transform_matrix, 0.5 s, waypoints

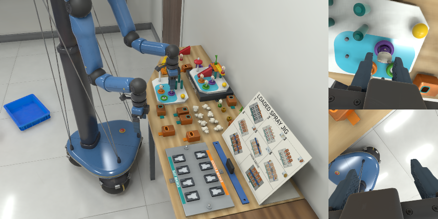R 388 -403 903, 0 0 -100, -5 -100 0, 94. L 484 -22 880, 0 0 -100, 36 -93 0, 37. Base. Camera 680 -1437 1894, -13 75 -64, 98 18 1
right matrix: 0.999 -0.055 0.002 0.388 -0.055 -0.999 -0.001 -0.403 0.002 0.001 -1.000 0.903; gripper: 0.094
left matrix: 0.934 0.358 0.003 0.484 0.358 -0.934 -0.002 -0.022 0.002 0.003 -1.000 0.880; gripper: 0.037
base: 0.000 0.000 0.000

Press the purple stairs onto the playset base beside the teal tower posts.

right matrix: 0.999 -0.055 0.002 0.388 -0.055 -0.999 -0.001 -0.402 0.002 0.001 -1.000 0.903
left matrix: 0.955 0.297 -0.004 0.459 0.297 -0.955 -0.003 0.079 -0.005 0.002 -1.000 0.903; gripper: 0.043
